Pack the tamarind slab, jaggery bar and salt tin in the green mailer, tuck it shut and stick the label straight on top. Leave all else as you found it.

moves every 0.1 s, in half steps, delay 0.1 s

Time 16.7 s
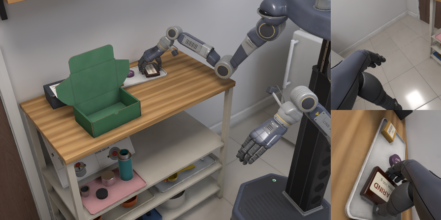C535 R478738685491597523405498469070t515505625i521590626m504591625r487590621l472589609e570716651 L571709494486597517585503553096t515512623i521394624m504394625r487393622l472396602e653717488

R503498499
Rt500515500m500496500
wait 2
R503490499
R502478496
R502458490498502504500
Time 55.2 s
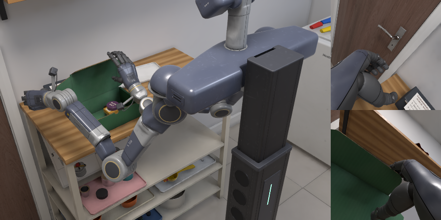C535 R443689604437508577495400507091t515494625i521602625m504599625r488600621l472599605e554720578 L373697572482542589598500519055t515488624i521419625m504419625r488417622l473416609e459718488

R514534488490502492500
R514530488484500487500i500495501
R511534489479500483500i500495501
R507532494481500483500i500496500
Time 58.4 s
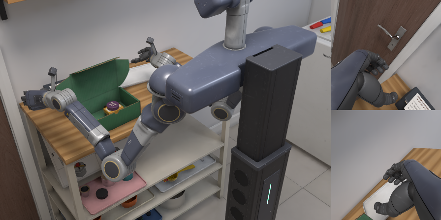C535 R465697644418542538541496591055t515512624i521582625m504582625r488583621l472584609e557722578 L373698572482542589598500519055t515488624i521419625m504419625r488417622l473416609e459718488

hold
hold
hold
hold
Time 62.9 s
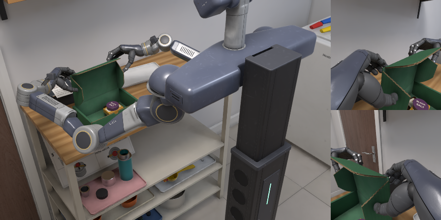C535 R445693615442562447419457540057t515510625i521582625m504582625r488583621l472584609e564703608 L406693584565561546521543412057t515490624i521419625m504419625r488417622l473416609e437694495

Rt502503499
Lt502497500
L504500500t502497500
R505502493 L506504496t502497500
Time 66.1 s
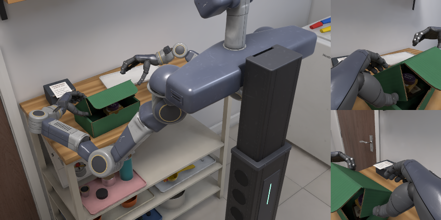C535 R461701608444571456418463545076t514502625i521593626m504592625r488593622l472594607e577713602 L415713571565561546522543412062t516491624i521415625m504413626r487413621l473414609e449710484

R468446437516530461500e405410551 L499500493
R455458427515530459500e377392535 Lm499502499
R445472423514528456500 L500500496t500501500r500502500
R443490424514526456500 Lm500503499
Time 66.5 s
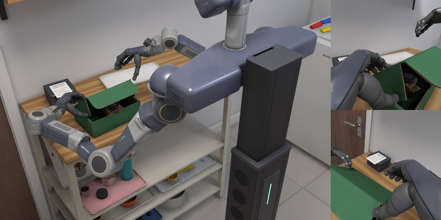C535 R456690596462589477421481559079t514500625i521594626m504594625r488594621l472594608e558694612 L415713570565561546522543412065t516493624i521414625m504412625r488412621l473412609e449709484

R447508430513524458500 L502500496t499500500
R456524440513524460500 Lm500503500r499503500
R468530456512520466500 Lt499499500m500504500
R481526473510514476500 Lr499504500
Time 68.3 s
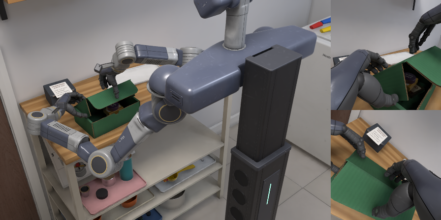C535 R442700577498600502436498577073t515502625i521590626m504589625r488590621l473590609e525675594 L415713569565561546522543412063t515492624i521414625m504414625r488414622l473412609e449709484

R503508497511500509500r500497500l500499500
R503506499511500509500t500509501i500496500m500497500 Lm500503500r500502499
R503504499511500509500t500512500i500494500m500496500r500497500l500498500
R504506500513500510500t501516500i500492500m500495500 L501498498r499502499
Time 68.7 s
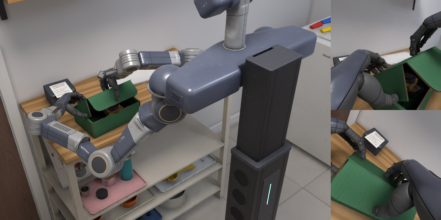C535 R442702577492599510437487576068t515504625i521587625m504588625r488587621l473589609e526677595 L415713569565561546522543412063t515492624i521414625m504415625r488414622l473412609e449710484

R504506502513500510500t501514499i500493500m500496500r500494500l500495500 L497494497t500504500i500496500m499498500r499498500l500496499
R502504501511500509500t500503500i500498500m500498500 L489486491t500505500i500495500m499496500r499495500l500495499
R502506501510500508500t500502500i499496500m500496500r500494500l499496500 L479478487m499494500r500494500
R503506499510500508500t500499500r500498500l500498500 L474472485m500496500e476472496
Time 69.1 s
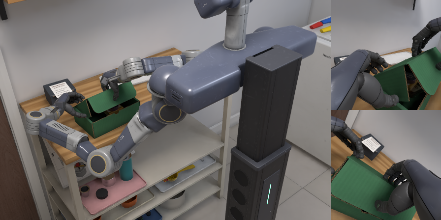C535 R442703577484597519438476575052t515516625i521582626m504583625r488582621l473584609e527679596 L413712568565561546522543412068t515495624i521411626m504413625r487413621l473408608e448708484

R503506499510500508500t500499500i500498500m500498500l500499500 L470468483
R502504501511500509500t500498500i500501500r500502500l500501500 L470468479m501499500
R502504501511500509500t500499500i500499500m500499500r500501500l500501500 L472466478
R502506501510500508500l501500500 L474466478
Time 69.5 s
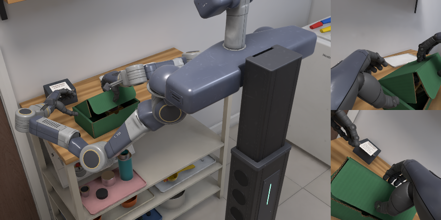C535 R442704578478594526440466572051t515514625i521580626m504581625r488580621l472583609e528680596 L406706564565561546522543412073t515497624i521409625m504410625r487409621l473409608e443702483

R502506501510500508500i500500499r500498500l500497500 L478468480
R502506501510500508500t500504500i500498500m500499500r500494500l500494500 L485474485
R502504501510500508500t500507499i500497499m500498499 L490482492
R502504501511500509500i500497500 L497492497
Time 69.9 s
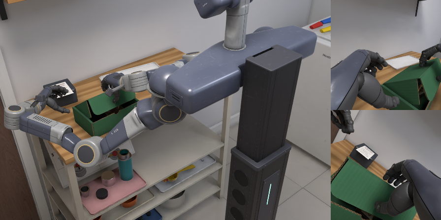C535 R441705578472590533442457569051t515514625i521580625m504580625r488579621l472580609e528682596 L401700560565561546522543412073t515497624i521409625m504409625r487409621l473409608e439697483

R501504503511500509500t501507499i500497500m500497500r500497500l500497500e501498503 L503496499
R501504503510500508500i500497500r500499500
R501502503510500508500t500506500i500496500m500498500l500497500
R502504501510500508500m500498500r500499500
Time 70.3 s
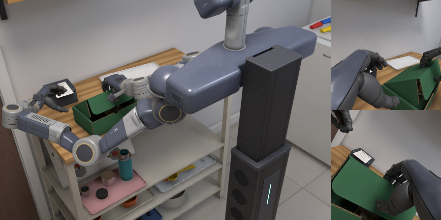C535 R441705578467585540445448565044t515518624i521577625m504577625r488575622l472576609e529682596 L400699559565561546522543412073t515497624i521409625m504409625r487409621l473409608e439696483

R502506501510500508500t500506500m500498500l500498500
R504508502511500509500t500506499i500496500m500497500r500498500l500498500
R504512500512500512500l500498500
R506520496514502512500t500505499i500495499m500497499l500498500
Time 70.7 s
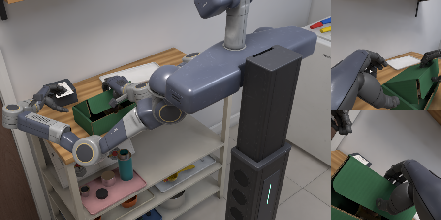C535 R441706579461579546449439561040t515520624i521575625m504576625r488575622l472573609e529683596 L400699559565561546522543412073t515497624i521409625m504409625r487409621l473409608e439696483

R509528493518502514500t500504500i500497500m500498500l500499500
R510530491517500516500t500501500i500499500m500499500r500499500l500501500
R510530491516500513500t500501500i500501500m500501500r500501500
R509524495511500509500t500501500
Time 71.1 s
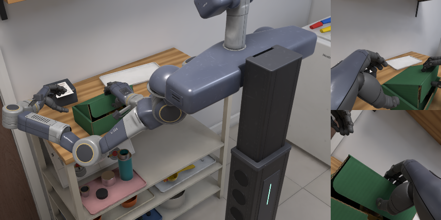C535 R442710577453568556456427553039t515520624i521574625m504575625r488574622l472572609e529687594 L400699559565561546522543412073t515497624i521409625m504409625r487409621l473409608e439696483

R506516496506500507500t500501500
R504508500503500503500
Rm500499500r500499500
hold
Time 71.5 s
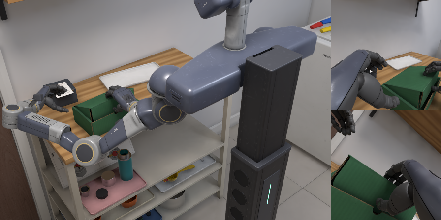C535 R443714576449562560460422548041t515520624i521576625m504576625r488575622l472573609e530690592 L400699559565561546522543412073t515497624i521409625m504409625r487409621l473409608e439696483

Ri500498500
Ri500499500
R501500503497500497500e497494501
R501498503492500492500t500498500i500502500m500502500r500502500l500503500e498490506
R503494503484500487500
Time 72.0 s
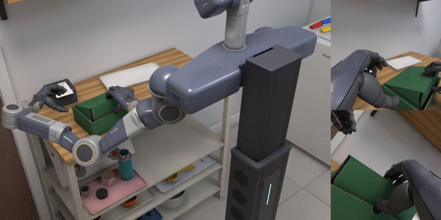C535 R443714576451564559459423549041t515520624i521576625m504576625r488575622l472573609e529689592 L400699559565561546522543412073t515497624i521409625m504409625r487409621l473409608e439696483

R503494503477500482500t500496500i500504500m500504500r500505500l500504500
R504494502476500479500t500496500r500503500
R504494500474500478500t500495500i500503500m500503500r500504500l500504500
R507494494475500481500t500496500i500503500m500503500r500504500l501506500
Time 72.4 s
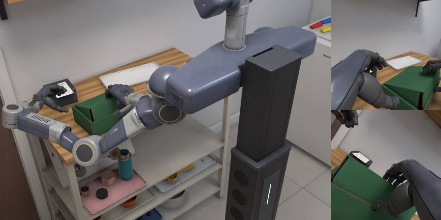C535 R444714576461579547449439561050t515515624i521580625m504580625r488579622l472577609e530688594 L400699560565561546522543412073t515497624i521409625m504409625r487409621l473409608e439696483

R508500492481500483500t500496500i500504500m500503500r500504500l500507500e498490504
R510508491484498487500t500496500i500504500m500504500r500504500l500507500
R512514488485500489500t500496500i500504500m500504500r500504500l500506500
R512524488489500491500t500496500i500503500l500503500
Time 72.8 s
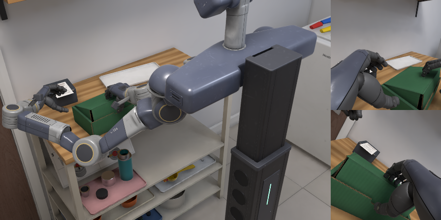C535 R445714574471589534442455568061t515510624i521587625m504587625r488584622l472586609e530686595 L400699560565561546522543412073t515497624i521409625m504409625r487409621l473409608e439696483

R512530488494500493500m499501500l500502500
R510530491497500497500m499499500
R509528493i500498500m499497500
R506524496498500499500m500496500
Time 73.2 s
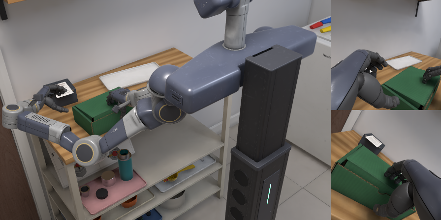C535 R447721572475592530441461570068t515507624i521590625m504591625r488586622l472590609e531689594 L400699560565561546522543412073t515497624i521409625m504409625r487409621l473409608e439696483

R505518498i500497500m500495500
Rm501494500
Ri500497500
R503488499500498500500i500499500m501494500
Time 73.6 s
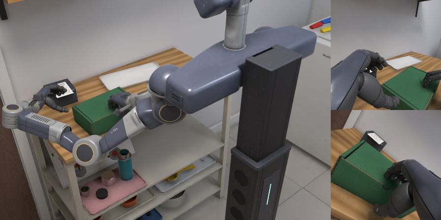C535 R448724571475592530441461570066t515507624i521587625m504590625r488586622l472589609e532691593 L400699560565561546522543412073t515497624i521409625m504409625r487409621l473409608e439696483

R503472499499496497500m500494500
R498454506500488494500m500498500e498472521
R495444513500476489500t500504500i500495500m500496500r500496500l500497500e503462534 L503498503501498503500t500495500i500504500m500504500r500505500l499505501
R490442524501464483500t500512500i500487500m500488500r500488500l500489500e515460543 L498498514501492509500t500487500i500512500m500512500r500513500l499512501
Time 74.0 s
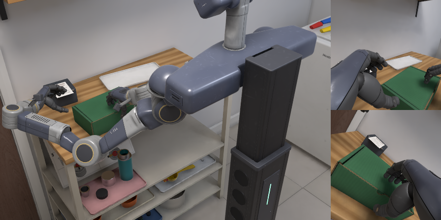C535 R447717572476593528434463566063t515507624i521586625m504584625r488586622l472589609e531688596 L400699560565561546522543412073t515497624i521409625m504409625r487409621l473409608e439696483

R484446532500456480500t500512500m500488500r500488500l500489500e522460546 L494500530502486516500m500512500r500513500
R483456541501452483500t500511500i500488500m500490500r500488500l500490500e528464547 L490504550501476524500t500488500i500511500m500512500r500512500l500507499
R482464549502450484500t500508500i500495500m500495500r500495500l500496500e535468547 L486508566499468528500t500490500i500512500m500512500r500512500l500507499
R483472556502450486500t500502500i500496500r500496500l500496500e535472541 L485510572496462531500t500491500i500512500m500511500r500510500l500509500
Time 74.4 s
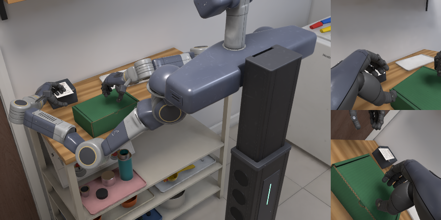C535 R443707579481596522412474539036t515520624i521571625m504571625r488572622l473576610e536680606 L397700569548569554528547416045t515483624i521423626m504423626r487424621l472422610e441699483

R485478561501450487500t500503500l500497500 L487512573492460534500t500492500i500506500m500506500r500504500l500504500
R491484563503450488500i500498500m500499500l500497500 L489516569492462534500t500497500i500504500m500504500r500503500l500504500
R495488565505450489500t500507498i500496499m500498499 L491522568492462534500t500497500e516522509
R497494564504448491500t500501500i500501500m499500500 L496534568497464538500t500497499i500504499m500502499e523526512
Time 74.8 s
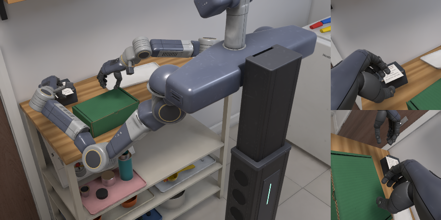C535 R440702593484597517401484502030t515524624i521569625m504569625r488570622l473572610e544674614 L392704585513580559539550423027t515475624i521432626m504432626r487432621l472429609e445705484

R502498562504448491500i500501500m500501500 L498546566501466539500t500498500i500501500m500500499
R509500560504448491500 L500558563506470537500i500499500
R513504557504448491500 L503564555507476535500m500499500
R514508556503450493500 L506556537506482526500i500499500
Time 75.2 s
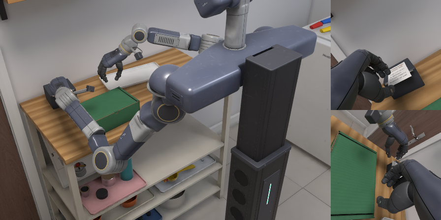C535 R440702607486598513407492463030t515524624i521569625m504570625r488570622l473572610e546672616 L389715599477577559540563434024t515473624i521434625m504433625r487433621l472430609e452712488

R513510551505454493500 L506538522506488518500
R512506538504466495500 L502518510
R510502524502478496500
R506500511501488498500
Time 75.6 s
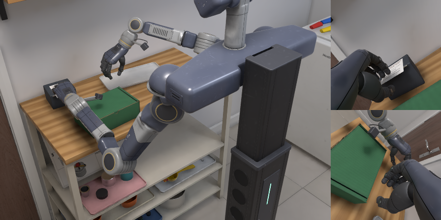C535 R442704617487598511422496438030t515524624i521569625m504570625r488570622l473572610e541669613 L389722604464572559538569439025t515473624i521433625m504433625r487433621l472430609e459717493

hold
hold
hold
L501500503499500502500
L500500506
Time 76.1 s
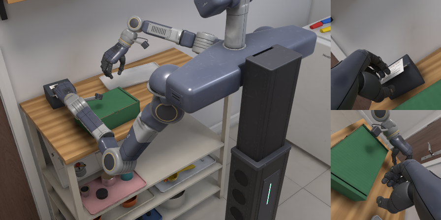C535 R442704618487599511424497435030t515524624i521569625m504570625r488570622l473572610e540668612 L389722603464572559538569439025t515473624i521433625m504433625r487433621l472430609e459717493

L497498512
L495498517
L494498519
L493498517t500496500i500504500m500503501r500504500l500505500
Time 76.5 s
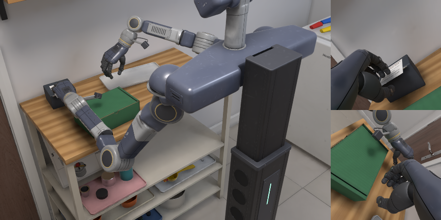C535 R442704618487599511424497435030t515524624i521569625m504570625r488570622l473572610e540668612 L387722607464572559537569438025t515473624i521433625m504433625r487433621l472430609e457716495

L495498513t500495500i500505500m500504501
L499498508m500505500r500504500
L501496503t500497499m500501499
Lt500492498i500504499m500502499
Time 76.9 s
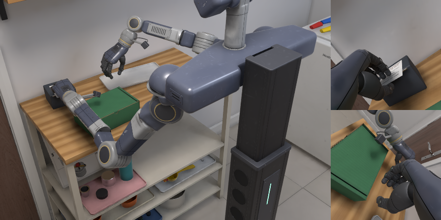C535 R442704618487599511424497435030t515524624i521569625m504570625r488570622l473572610e540668612 L386722609464572559537569438016t515468624i521438625m504437625r487437621l472435609e455714497

L503498499t499500500i500501500m500501500
Lt500499501i500504500m500503501r500504500l500505500
Lt500499501i500504500m500504500l500506500
Li500505500m500505500r500504500l500506500
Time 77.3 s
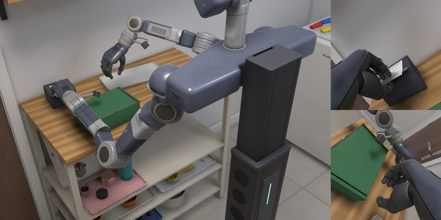C535 R442704618487599511424497435030t515524624i521569625m504570625r488570622l473572610e540668612 L386722609464572559537569438011t515466624i521441625m504439626r487440621l472438610e454714497

Lt500495500i500505500m500505500r500505500l501506500
Li500501500m500505500l501506500
Lt500495500i500499500m500501500r500505500
R504500500 Lt500496499i500503499m500502499r500506500l500504500
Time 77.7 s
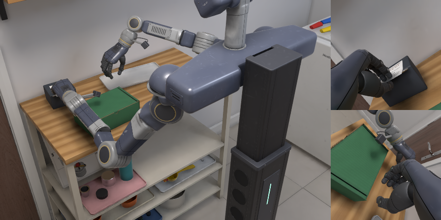C535 R442704618487599511424497435030t515524624i521569625m504570625r488570622l473572610e540668612 L386722609464572559537569438005t515464625i521444626m504443626r487445621l473445610e455714497

Lt501492497i499507498m500503498
Lt501492497m500504498r501502499
Lt501491497r501502499l500502500
Li500505499
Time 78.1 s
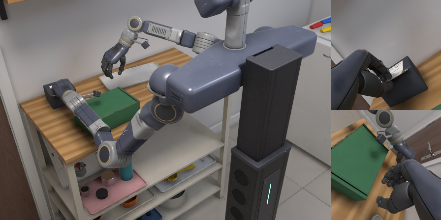C535 R443704618487599511424497435030t515524624i521569625m504570625r488570622l473572610e540668612 L386722609463572559537570439002t515462624i521446625m504444625r487448622l472448610e454714497

Lt501491497i500506498m500503499
Li500507498m500504499
Lt501490497
L503500499t501489496i499508497
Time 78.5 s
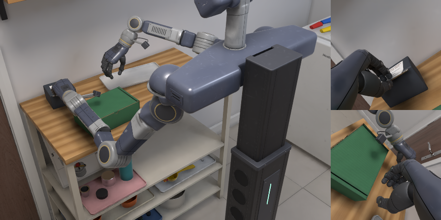C535 R443704618487599511424497435030t515524624i521569625m504570625r488570622l473572610e540668612 L386721609463572559537570439001t515461624i521446626m504445625r487448622l472450610e454714497

L505494498
L506484496t501488496i499509497m500505498r500503499
L508474492t502488496i500510496
L510462487t502487496
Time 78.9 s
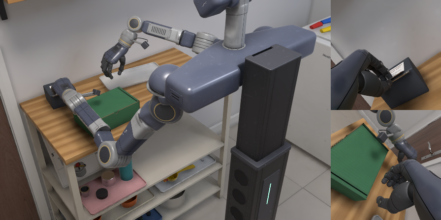C535 R442705618487599511424497435030t515524624i521569625m504570625r488570622l473572610e540668613 L386719609464572559537569438000t515459623i520447626m504446625r487448622l472450610e455714497

L511456485i500510496m501504498r501503499
L512452486t501487495i499510495m501505497
L513448484t501485494i498512495m500506497
L517444479502500501500t502484494m500507497
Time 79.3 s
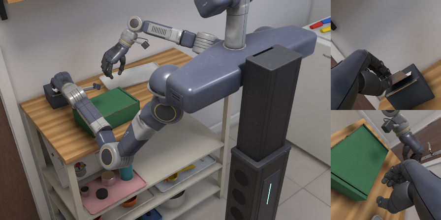C535 R443704618487599511424497435030t515524624i521569625m504570625r488570622l473572610e540668613 L388710606464572559537569438000t515458623i521447625m505446625r488451621l472450610e456715497

L526442474506498502500
L543446470510496506500t502484493i500513494
L558454470514494508500
L572470467513492510500
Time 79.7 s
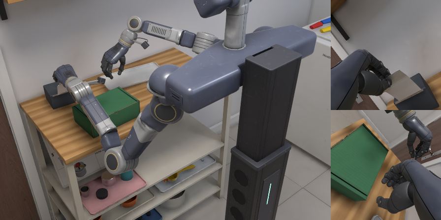C535 R442704618487599511424497435030t515524624i521569625m504570625r488570622l473572610e540668613 L395698600460567562536574443000t515457623i521447625m504447625r488452621l472450610e460718496

L585484468512492512500
L587494467512494512500
L590502466511494511500
L588508465510494508500
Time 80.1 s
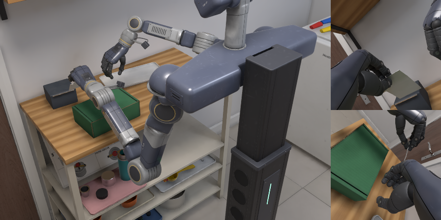C535 R443704618487599511424497435030t515524624i521569625m504570625r488570622l473572610e540668612 L412695593451557566533582453000t515457623i522448625m504447625r488452621l472450610e479728493

L588512465510494508500
L584516470510494506500
L575518475508494506500
L557516483507496503500
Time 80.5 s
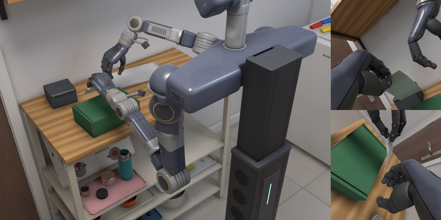C535 R443704618487599511424497435030t515524624i521569625m504570625r488570622l473572610e540668612 L431697586445550567531587461000t515457623i522448625m504447625r488452621l472450610e504731486

L537510489506498502500
L518506494
hold
Lt502485494m500507496
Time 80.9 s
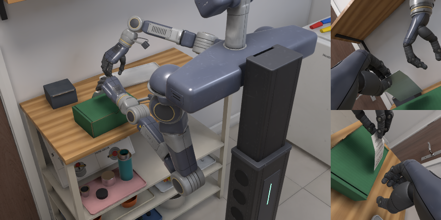C535 R443704618487599511424497435030t515524624i521569625m504570625r488570622l473572610e540668612 L437699584443546567530589464000t515457623i522448625m504447625r488452621l472450610e516729482

hold
hold
hold
hold
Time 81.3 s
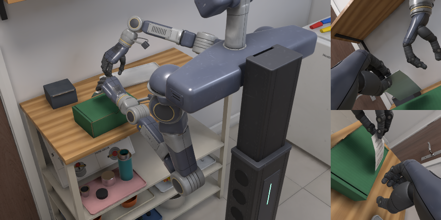C535 R443704618487599511424497435030t515524624i521569625m504570625r488570622l473572610e540668612 L437699584443547567530588464000t515458623i522448625m503447625r488452621l472450610e516729482

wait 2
R498502490502500501500 L500504496
R494504482504500502500 L500510496
R487508473505500504500 L502518496499500502500
R482512464507500505500 L503524493
